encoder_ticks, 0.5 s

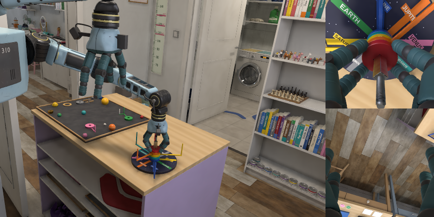R joints 128 4 -124 44 -44 100 122, 563 -93 1219, 0 0 -100, 0 100 0, 112, tips 19 -66 131, 19 66 131, -19 66 131, -19 -66 131. L joints 68 36 -76 55 -106 81 -141, 587 308 849, -1 1 -100, -94 -34 0, 28, tips 19 22 130, 19 -22 130, -19 -23 130, -19 23 130. Torso joints 725. Base. Camera 867 -644 1400, -25 90 -35, 95 30 9
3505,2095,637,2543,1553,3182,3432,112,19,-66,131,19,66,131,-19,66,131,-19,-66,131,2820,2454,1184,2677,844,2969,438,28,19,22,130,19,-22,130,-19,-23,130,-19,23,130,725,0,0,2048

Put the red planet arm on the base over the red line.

3504,2094,637,2541,1553,3182,3432,112,19,-66,131,19,66,131,-19,66,131,-19,-66,131,2819,2454,1183,2675,843,2967,438,38,19,28,130,19,-28,130,-19,-29,130,-19,29,130,725,0,0,2048
